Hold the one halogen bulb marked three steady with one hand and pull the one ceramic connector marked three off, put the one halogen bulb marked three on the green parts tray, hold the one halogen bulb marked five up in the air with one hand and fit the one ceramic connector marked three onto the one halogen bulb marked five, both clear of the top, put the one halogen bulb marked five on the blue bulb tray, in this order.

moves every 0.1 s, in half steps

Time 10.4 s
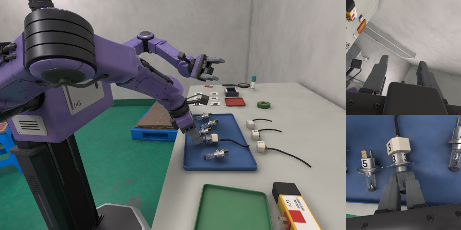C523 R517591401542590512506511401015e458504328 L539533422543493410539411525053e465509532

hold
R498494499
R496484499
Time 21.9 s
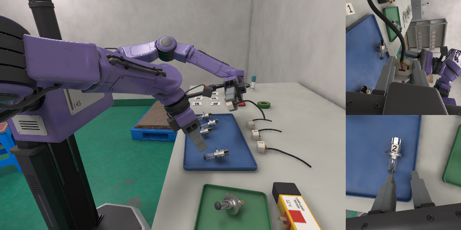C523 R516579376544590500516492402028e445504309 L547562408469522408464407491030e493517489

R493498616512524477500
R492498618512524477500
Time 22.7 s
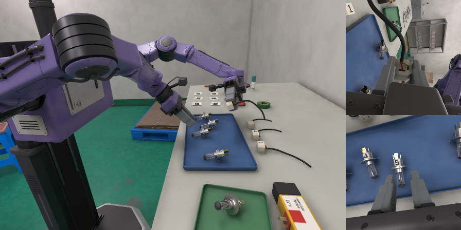C523 R514579415565576496487506401028e462505340 L547562409469521407464407491030e493517489

R496498522
R499498508
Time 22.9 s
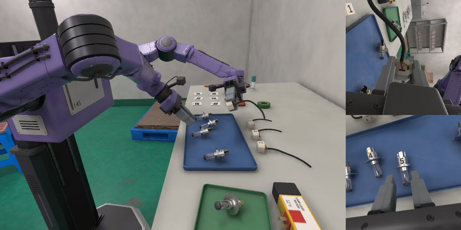C523 R513579417566575496486506401028e463505343 L547562408469521407464407491030e493517489

hold
hold
hold
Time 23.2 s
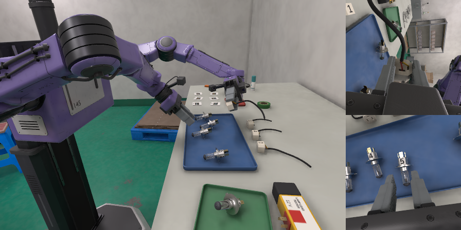C523 R513579417566575496487507401028e463505343 L547562408469522407464407491030e493518489

R500508500501498504500
R503516499503498510500
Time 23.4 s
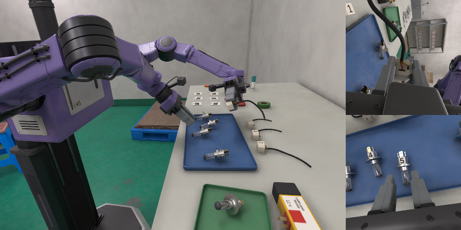C523 R513579417565576497487506401028e463505343 L547562408469521407464407491030e493518489

R506530500506496519500
R509542499509496529500
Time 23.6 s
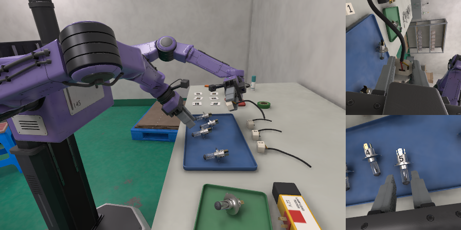C523 R514582417559580499488508401028e463507342 L547562408469522407464407491030e493517489

R513548500509496529500
R513546500508496524500
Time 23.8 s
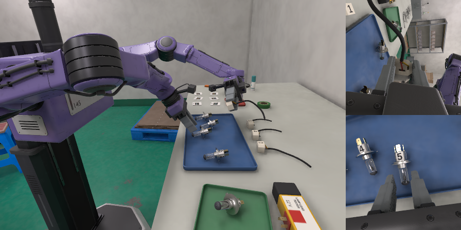C523 R515587417551586502488509401028e464512340 L547562408469522407464407491030e493517489

R513538500505496515500
R513530500
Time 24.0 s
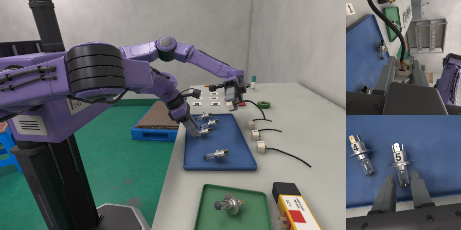C523 R517591417547588504489510401028e465515339 L547562408469522407464407491030e493517489

R510522501
R508516501500500500500
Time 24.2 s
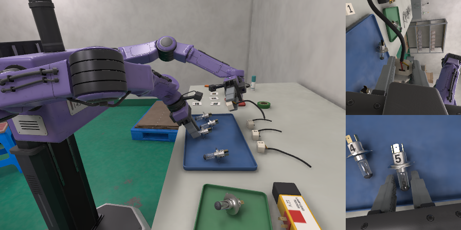C523 R518593417547588504489511401028e465517340 L547562408469522407464407491030e493517489

hold
hold
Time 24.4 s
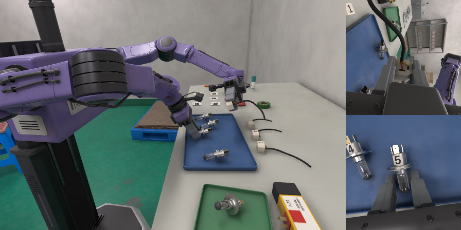C523 R518593417547588504489511401028e465518340 L547562408469521407464407491030e493517489

hold
R500500500500500500472
hold
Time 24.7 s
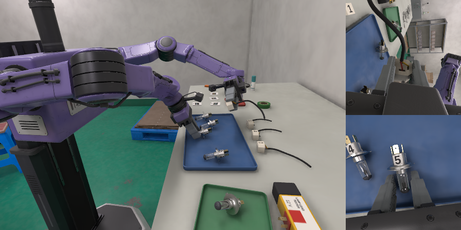C523 R518593417547588504489511401024e465518340 L547562408469521407464407491030e493518489

hold
hold
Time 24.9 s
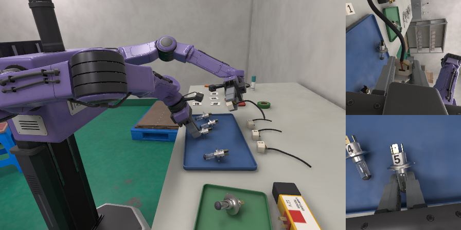C523 R518594417547588504489511401015e465518340 L547562408469521407464407491030e493518489

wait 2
R497494501
R496486501 L499498502
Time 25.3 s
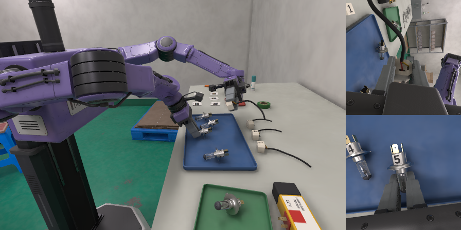C523 R518593417547588504489511401015e465517340 L547562408469521407464407491030e493518489

R492470499 L494496506
R490456499 L486494510
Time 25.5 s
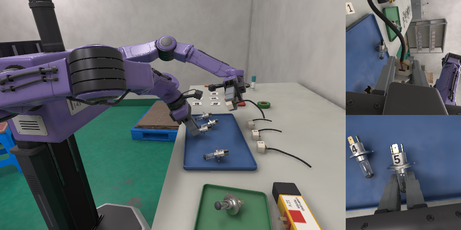C523 R517590417547588504489511401015e465516340 L547562409469521407464407491030e493517490

R492440497503500499500 L474494514
R497430497506498496500 L463496515
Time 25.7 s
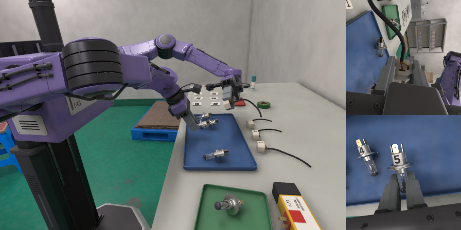C523 R516584417548588505489512401015e464513338 L544561410469521407464407491030e492515492

R505426493509494493500 L463500510502500501500e484466526
R509426493511494493500 L465502505
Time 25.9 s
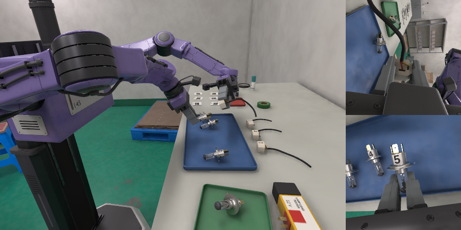C523 R517577416550586509492515401015e463511335 L540561411469522407464407490030e490512496

R511442493511494493500 L473504497
R508462494508496494500 L482506496
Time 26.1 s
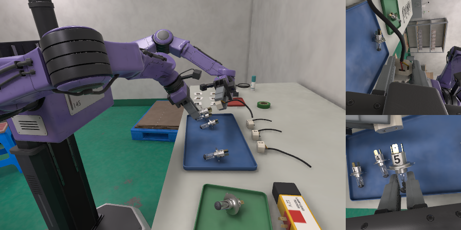C523 R518572415551585513494519402015e461509332 L538562411469522408464407490030e490510497

R505482498
R503492499
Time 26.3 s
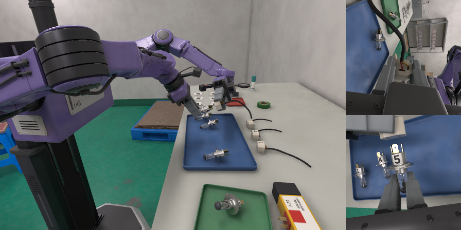C523 R518570415552584514494520402015e460509330 L537562411469522408464407490030e489510497

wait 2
R500500500
hold
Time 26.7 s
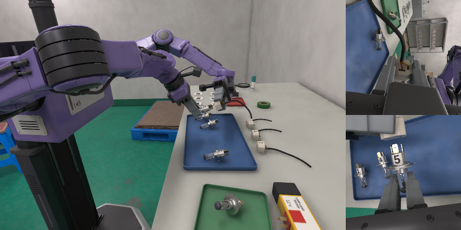C523 R518570415552584514494520402015e460508331 L537562411469522408464407490030e489510497

L498500499496502499500
L496500499494502500500
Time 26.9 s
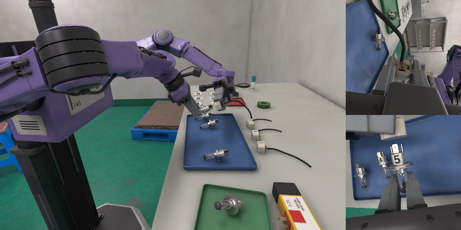C523 R518570415552584514494520402015e460508331 L537562411468521408464407491030e490510497

L496500499489504502500
L496500501484506503500
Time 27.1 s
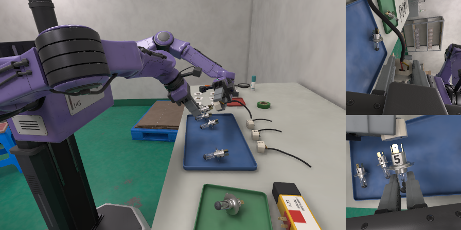C523 R518570415552584514494520402015e460508331 L537562411467517407465407495030e490512497

L496502501484506503500
L496500501489504502500
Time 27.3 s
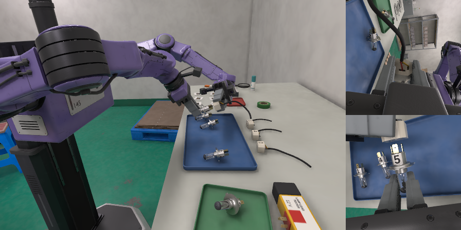C523 R519570415552584514494520402015e460508331 L536562411465512407465406501030e491515497

L492500499
L489502500
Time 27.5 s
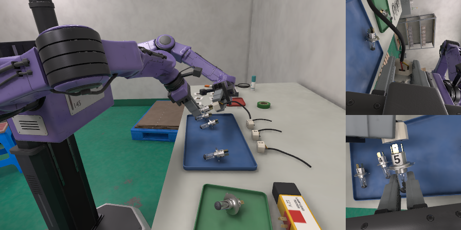C523 R519570415552584514494520402015e460508331 L536562411464511407466406502030e491516497

L485504501
L486506504
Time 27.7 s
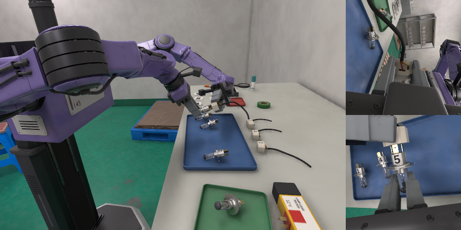C523 R518570415552584514494520402015e460508331 L535563411465511407466406502030e490515498

L486506504
L485504501
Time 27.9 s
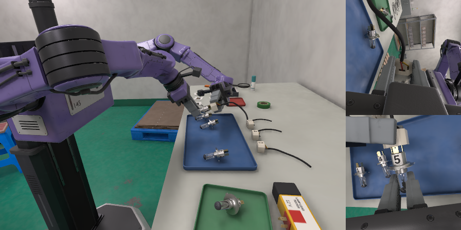C523 R518570415552585514494519402015e460508331 L534563411465511407466406502030e490515499

hold
L490502499
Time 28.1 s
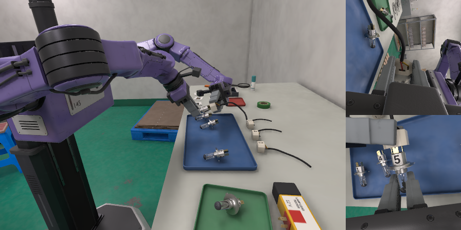C523 R518570415551585514494519402015e460508331 L533563411466511407466406502030e490515499

hold
hold
L489502500494488500500
